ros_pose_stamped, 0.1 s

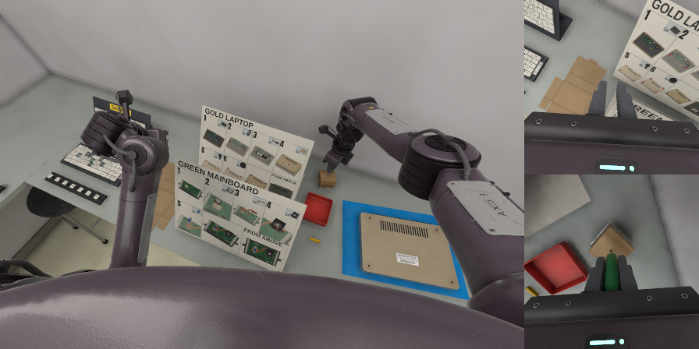R 610 -215 106, 0 0 -100, 77 -63 0, 18. L 495 331 329, 56 6 -83, 10 -99 0, 14. Base. Camera 126 7 812, 52 5 -85, 9 -100 0
right_pose: {position: {x: 0.6099, y: -0.2147, z: 0.1056}, orientation: {x: -0.903, y: -0.429, z: 0.001, w: 0.001}}
right_gripper: {position: 0.0179}
left_pose: {position: {x: 0.4949, y: 0.3310, z: 0.3289}, orientation: {x: -0.954, y: -0.048, z: -0.294, w: 0.016}}
left_gripper: {position: 0.0141}
base: {forward: 0.0000, left: 0.0000, turn_left: 0.000}

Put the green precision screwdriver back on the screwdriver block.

right_pose: {position: {x: 0.6106, y: -0.2142, z: 0.1016}, orientation: {x: -0.903, y: -0.429, z: 0.000, w: 0.000}}
right_gripper: {position: 0.0001}
left_pose: {position: {x: 0.4946, y: 0.3307, z: 0.3292}, orientation: {x: -0.954, y: -0.047, z: -0.295, w: 0.017}}
base: {forward: 0.0000, left: -0.0002, turn_left: 0.000}
